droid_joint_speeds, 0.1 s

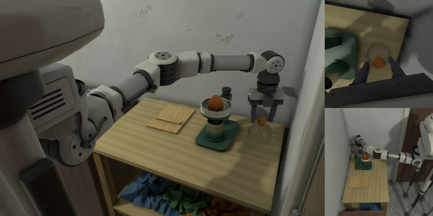R joints -5 96 99 57 80 85 100, 852 -265 89, 0 -1 -100, 48 -88 1, 54. Torso joints 625. Base. Camera 43 -417 593, 69 53 -50, 58 -81 -7

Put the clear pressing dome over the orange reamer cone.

[0.00, -0.01, 0.01, 0.00, 0.01, -0.01, -0.01, 0.51, 0.000, 0.000, 0.000, 0.00]
